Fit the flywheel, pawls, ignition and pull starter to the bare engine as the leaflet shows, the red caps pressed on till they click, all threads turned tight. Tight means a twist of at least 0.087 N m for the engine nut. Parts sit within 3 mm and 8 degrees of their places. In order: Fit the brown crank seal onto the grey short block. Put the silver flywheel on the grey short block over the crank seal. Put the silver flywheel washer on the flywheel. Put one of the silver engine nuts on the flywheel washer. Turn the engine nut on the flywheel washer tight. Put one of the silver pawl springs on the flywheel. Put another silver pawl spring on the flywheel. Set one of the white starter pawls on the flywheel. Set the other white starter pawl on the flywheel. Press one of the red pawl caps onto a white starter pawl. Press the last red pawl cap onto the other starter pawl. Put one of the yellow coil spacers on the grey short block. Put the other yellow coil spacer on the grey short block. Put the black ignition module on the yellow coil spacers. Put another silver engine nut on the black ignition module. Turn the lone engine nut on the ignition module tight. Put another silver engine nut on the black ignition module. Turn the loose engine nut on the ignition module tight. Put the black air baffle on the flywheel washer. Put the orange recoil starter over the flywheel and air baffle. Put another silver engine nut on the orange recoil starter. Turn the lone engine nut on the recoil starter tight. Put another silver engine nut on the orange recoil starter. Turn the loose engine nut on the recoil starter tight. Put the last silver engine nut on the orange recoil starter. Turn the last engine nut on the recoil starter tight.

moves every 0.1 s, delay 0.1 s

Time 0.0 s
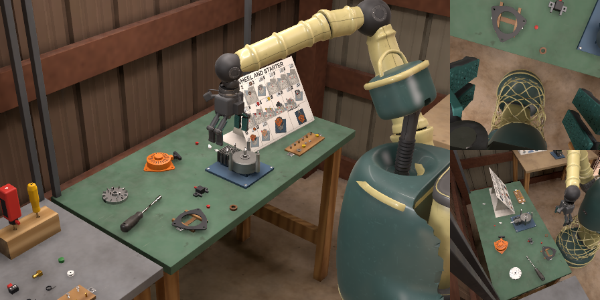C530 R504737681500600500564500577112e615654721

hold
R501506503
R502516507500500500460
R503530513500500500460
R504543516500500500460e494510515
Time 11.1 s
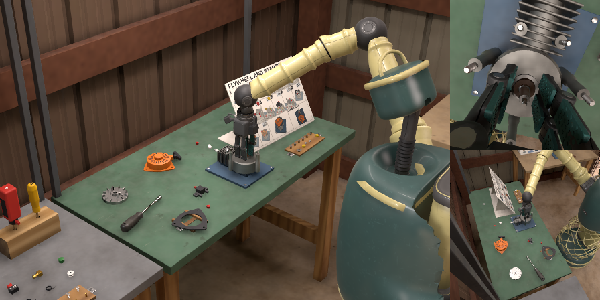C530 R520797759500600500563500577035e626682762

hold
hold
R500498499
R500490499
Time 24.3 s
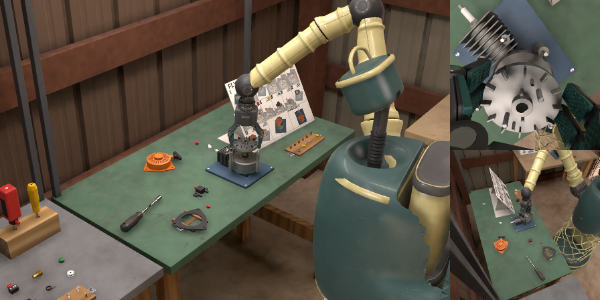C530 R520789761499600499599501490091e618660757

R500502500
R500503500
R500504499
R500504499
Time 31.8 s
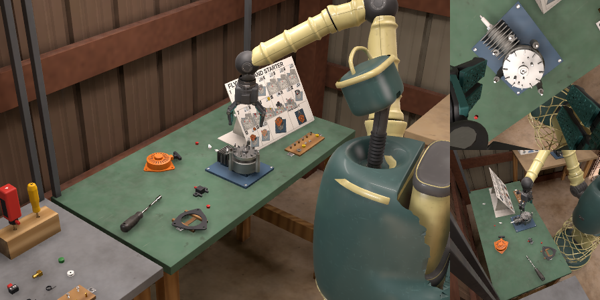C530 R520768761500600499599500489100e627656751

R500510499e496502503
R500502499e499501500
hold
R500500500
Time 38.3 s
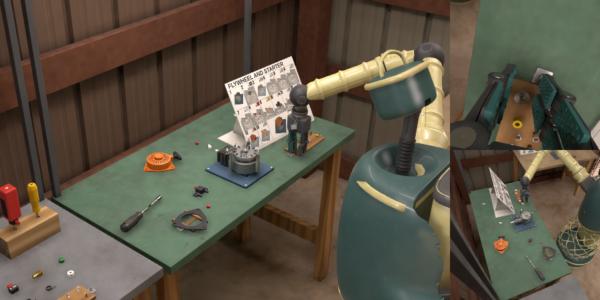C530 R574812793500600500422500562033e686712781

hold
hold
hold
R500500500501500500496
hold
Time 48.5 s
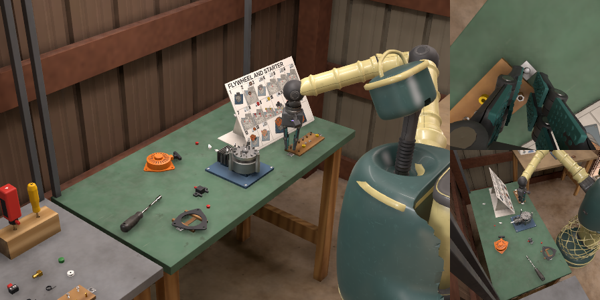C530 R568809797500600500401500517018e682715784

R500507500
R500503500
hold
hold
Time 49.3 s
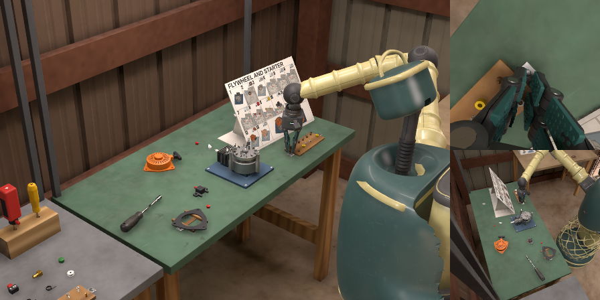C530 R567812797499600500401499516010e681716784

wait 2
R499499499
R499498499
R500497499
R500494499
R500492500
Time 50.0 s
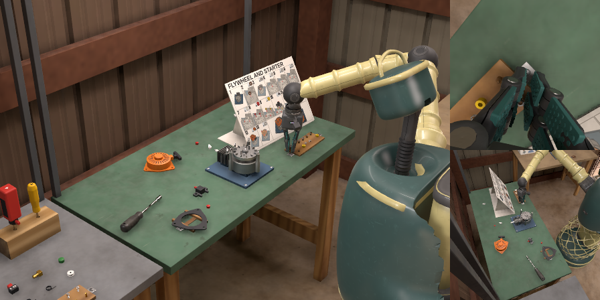C530 R567811797499600500401499516009e681716784

R500490500
R500489499e502499499
R500493499e501499499
R500498500e499500500
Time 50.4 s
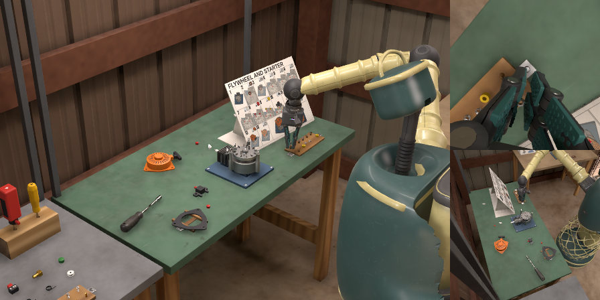C530 R567807797499600500401499516009e683715783

Re499500500
hold
R499498499
R498489497501501500500
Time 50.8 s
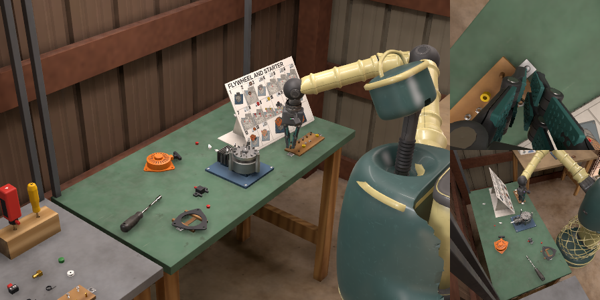C530 R567807797499600500401499516009e682715783

R494479494501503499500
R483469486500505499500e488485496
R472465477500508500500
R465467471500510500500
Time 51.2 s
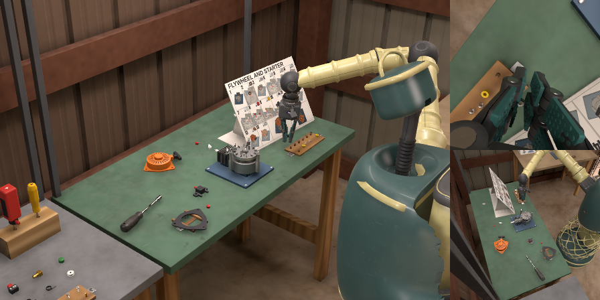C530 R562797793500600500402500522009e680711782

R460470467500512500500
R457474465500513500500e458473489
R456478464500514500500e457476488
R456482463500514501500e456477486
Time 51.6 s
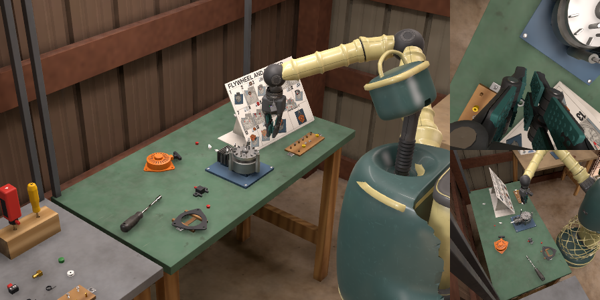C530 R545784778500600501408500540009e664698777

R455484463500513501500e455479485
R455489462499511500500e453482484
R456494464499510500500e454485483
R465503471500508501500e462492487
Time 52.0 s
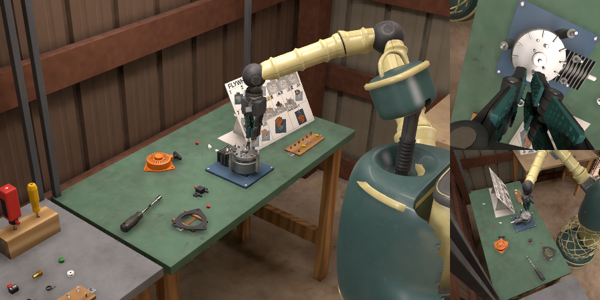C530 R525778761501600500418501557009e643688770

R475511479500505501500e471498492
R487517489500503501500e483503498
R496517497
R500511500
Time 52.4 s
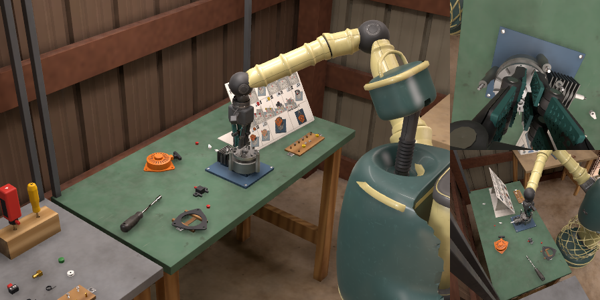C530 R516784753500600501422500563009e628687766

hold
hold
hold
R501500500
R502500500
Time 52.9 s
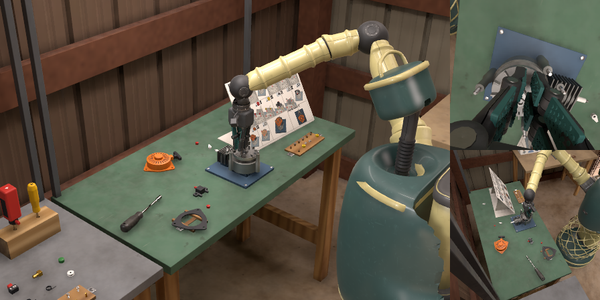C530 R516785753500600501422500562009e628687766

R502499501
R502499501
hold
hold
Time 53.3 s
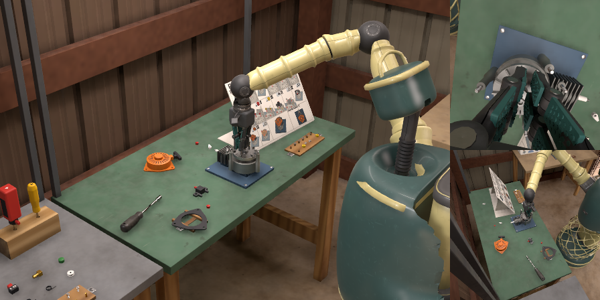C530 R516785754500600501422500562009e629687766

hold
R500501500
R500503502
R500504503
R500504502
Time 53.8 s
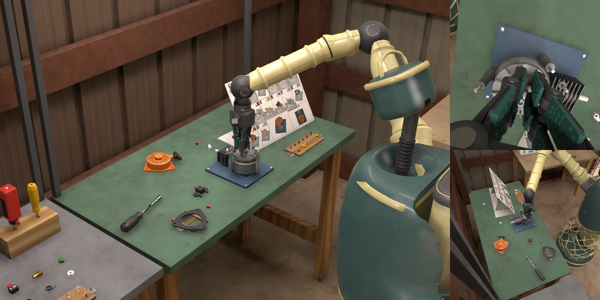C530 R517786754500600501422500562009e629688767

R500503500
R500502498
R499502499
R499503500
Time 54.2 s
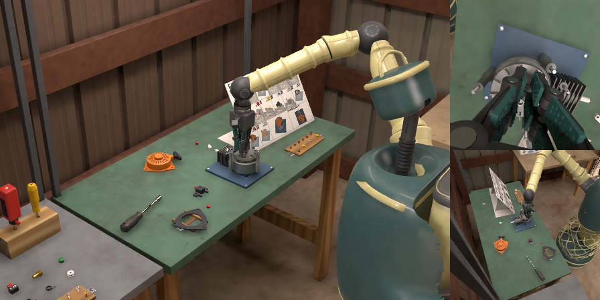C530 R517787754500600501422500562009e629688767

R500503500
R500503499
R500504499
R499502500499500500500
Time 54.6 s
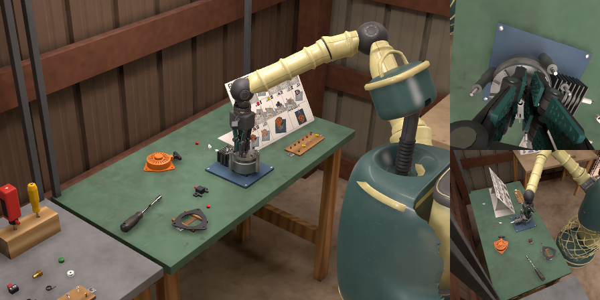C530 R517789754500600501422500562010e628688767

R499500500500500500500
hold
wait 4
R499499500
R499498500499500500500
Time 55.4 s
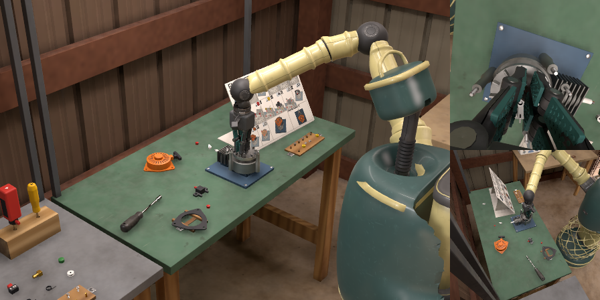C530 R517789754501600501422500563009e628688767

hold
hold
R499497499
R499495499
R499494500501499501500
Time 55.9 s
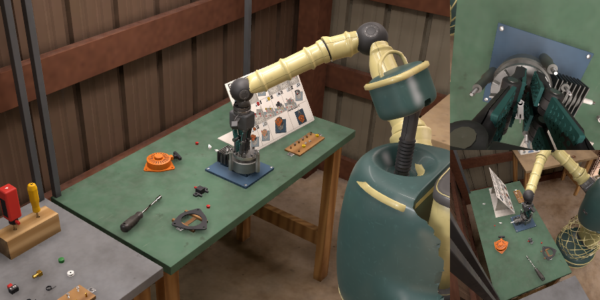C530 R517789754501600500422501563009e628689767

R500494500
hold
hold
hold
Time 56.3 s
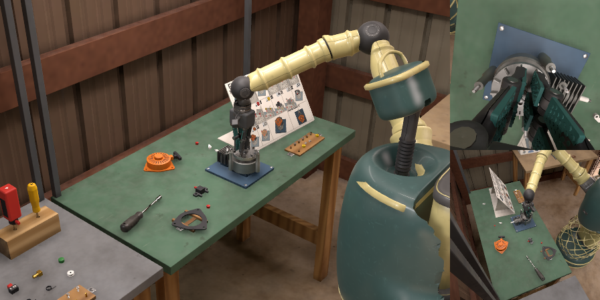C530 R517787754500600501422500562009e629688767

hold
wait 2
R499499500
R498499499
hold
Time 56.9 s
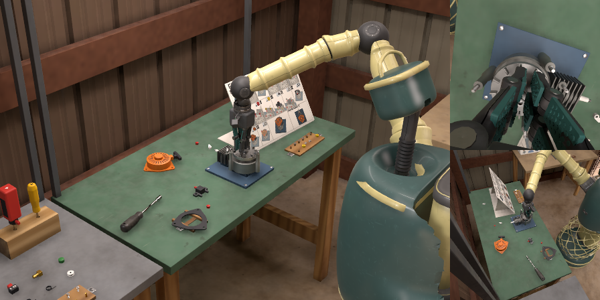C530 R516787755500600500422500562009e629688767

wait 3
R500500500
hold
R500501500
R500502500
R500502499
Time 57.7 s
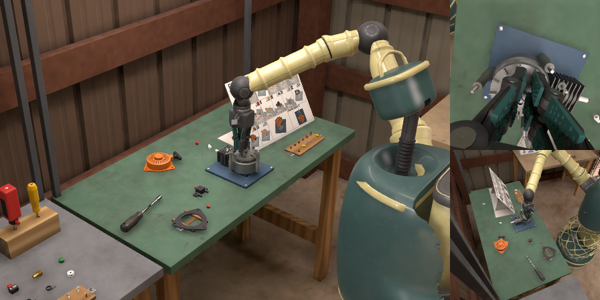C530 R516787755500600500422500562009e629688767

R500502499
R500502500
R500502500
R500502500
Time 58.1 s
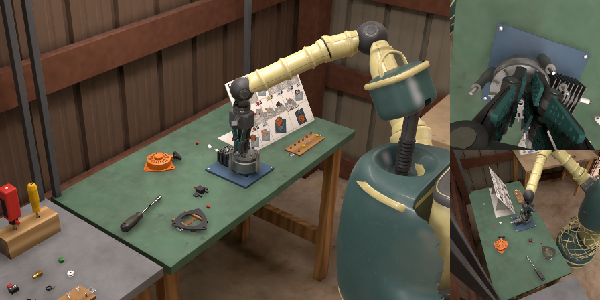C530 R516788754500600501422500562009e628688767

hold
hold
R500499500
R500496500
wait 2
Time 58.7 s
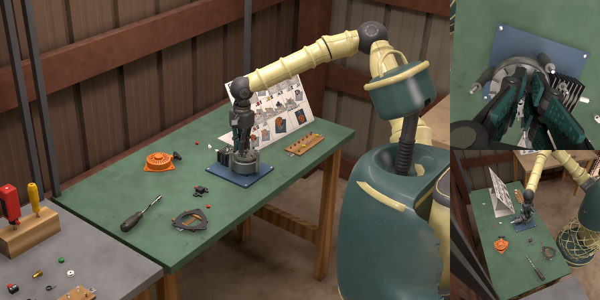C530 R516787755500600500422500562009e629688767

hold
hold
R501498499500501500500
hold
R501498500
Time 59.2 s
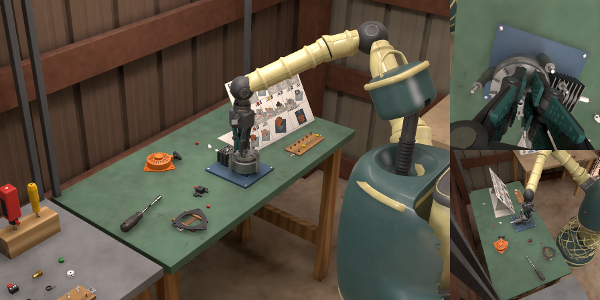C530 R516787755500600500422500562009e629687766

R500500500
R500501500
R500502500
R500502500
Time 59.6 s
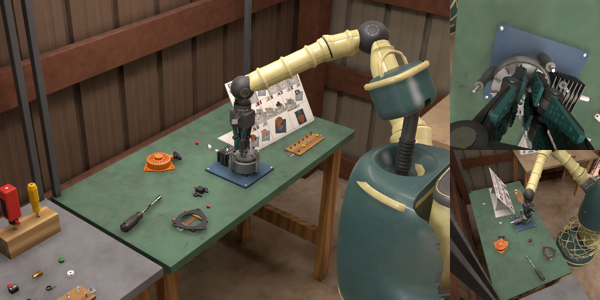C530 R517787755500600500422500563009e629687766

R500503499
R500503499
R500503500
R500502500
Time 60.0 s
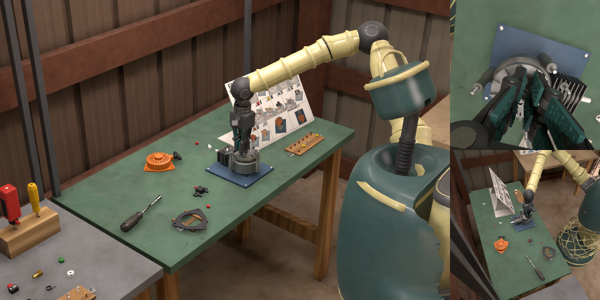C530 R517788754500600500422500563009e629688767

R500502500
hold
R500500500
hold
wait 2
